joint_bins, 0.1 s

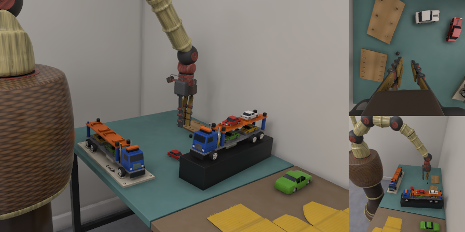R joints 7 50 38 55 0 38 77, 707 -82 76, -2 0 -100, -100 -10 2, 25. Torso joints 398. Base. Camera -354 -944 573, 72 62 -33, 66 -75 4

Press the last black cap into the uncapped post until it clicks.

129 136 123 121 128 132 127 48 128 128 128 128
